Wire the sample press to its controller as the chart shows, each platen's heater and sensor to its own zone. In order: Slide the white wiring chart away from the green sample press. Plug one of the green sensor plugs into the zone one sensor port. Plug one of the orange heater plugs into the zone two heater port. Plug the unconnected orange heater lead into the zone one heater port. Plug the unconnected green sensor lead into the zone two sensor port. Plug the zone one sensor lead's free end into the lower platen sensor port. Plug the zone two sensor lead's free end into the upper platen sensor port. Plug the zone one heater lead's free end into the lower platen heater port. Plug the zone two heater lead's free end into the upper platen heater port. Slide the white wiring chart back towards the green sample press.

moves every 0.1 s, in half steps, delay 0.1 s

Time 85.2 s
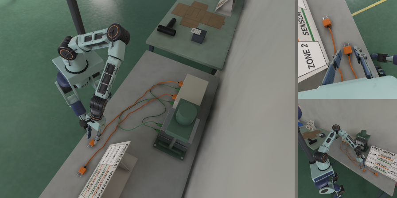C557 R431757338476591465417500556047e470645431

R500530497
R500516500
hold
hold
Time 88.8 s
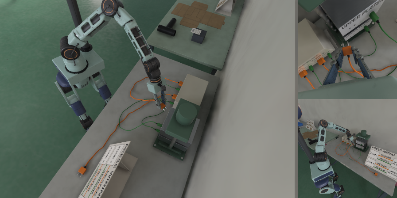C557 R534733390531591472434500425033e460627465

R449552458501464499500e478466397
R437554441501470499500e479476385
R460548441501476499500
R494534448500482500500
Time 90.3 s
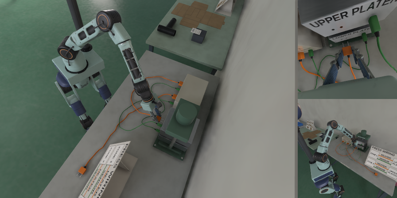C557 R529747374538591482456500410033e460627437

R517500494
R518500492
R519500491
R519500491
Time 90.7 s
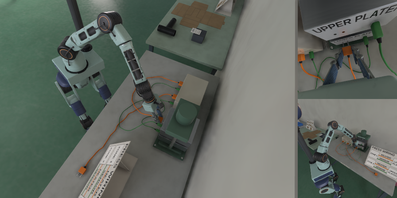C557 R532747372539590482458500409033e461629437

R519500491
R524500489
R524500489
R525500488
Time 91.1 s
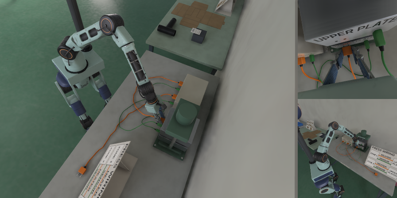C557 R535747371538591482458500409033e464632437

R522500491
hold
R510500495498500496500
R501500499
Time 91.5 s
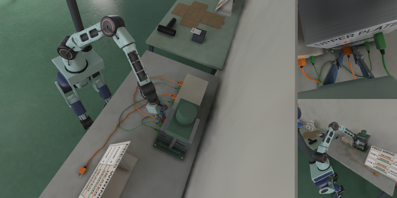C557 R536747370538591482458500409033e464632437

R499500501
R497500500
hold
hold
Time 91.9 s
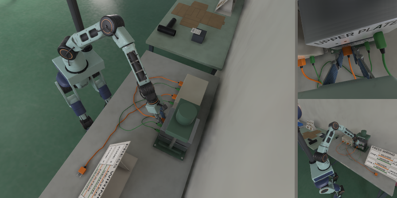C557 R536747370539590482457500410033e463631436

hold
R499500501500500500515
hold
hold
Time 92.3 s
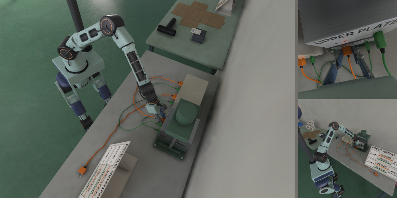C557 R536747371539590482457500410045e463631436

hold
hold
hold
R494486503
R487470505e489482517
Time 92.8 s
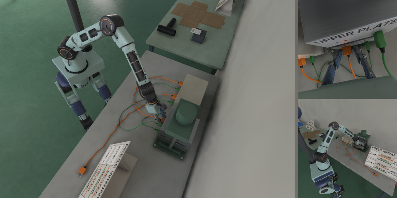C557 R535746371539590482457500409048e462630436

R478448506500504500500
R471432508500510500500
R459412503500520500500
R446404496501530501500
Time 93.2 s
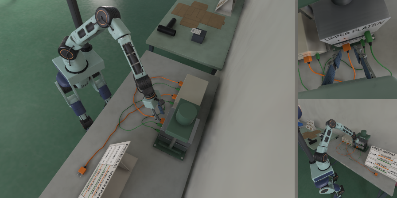C557 R529732372538590479450500413048e456621444

R430416484500538503500
R415438470500542503500e471474549
R404466460500542503500e480484533
R395488449499542501500e486490517
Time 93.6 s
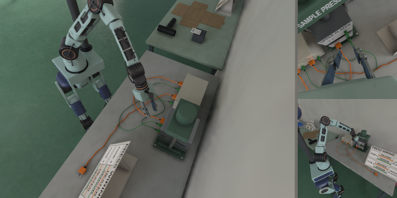C557 R511718367530590469428501431048e448614454

R389506443499542501500e494496503
R392518443501540501500e501502493
R395524440501540501500e509506484
R397528440499538501500e515510475
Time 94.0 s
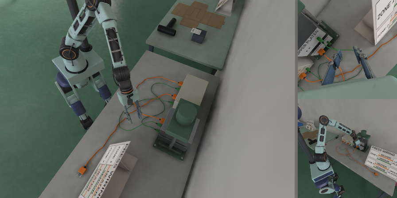C557 R488721354520590462410501456048e447614452

R400530437499536501500e519516468
R401534436500536503500
R403536431500538503500
R407536433500538500500
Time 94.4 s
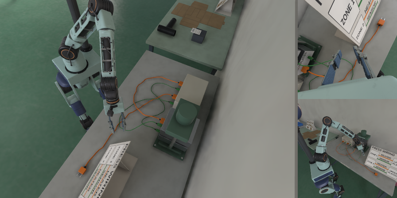C557 R466728340508591458402500482048e452618443

R410538430500536500500
R414540425499536501500e532548434
R418542424499536501500e533558429
R419544422500538500500e527564424
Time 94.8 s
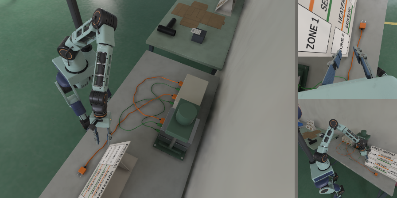C557 R447737324496591458400500510048e457627428

R422544419500536500500e518568419
R424546418499536501500e513574419
R431542425497532500500e506572423
R440536436499528499500
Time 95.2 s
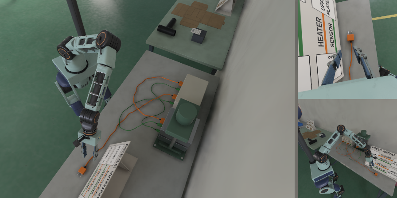C557 R431747307484591461407500536048e460643410

R459526453499520499500
R473516470497514500500
R490506488
R497500497
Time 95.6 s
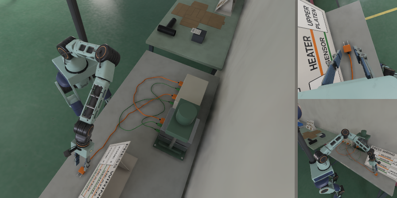C557 R424751300480591463411500546048e459651403

hold
hold
hold
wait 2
R500512494
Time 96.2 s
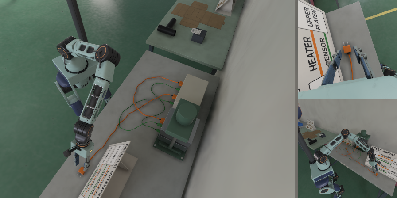C557 R424751300481590462411500546048e459650403

R500524492
R500538489
R498542490500498500500
R497538492
